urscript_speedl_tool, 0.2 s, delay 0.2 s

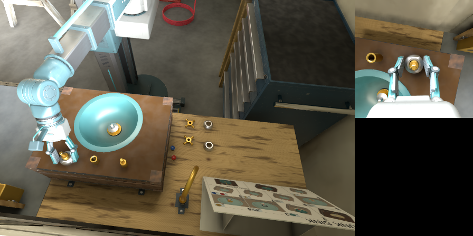R -342 633 207, 5 86 -50, -99 -1 -11, 47. Camera 823, 3 87 49, 100 -3 0

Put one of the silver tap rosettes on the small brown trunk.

speedl(in_tool([0.000, 0.000, 0.000, 0.00, 0.00, 0.00]), a=5)
rq_move(101)
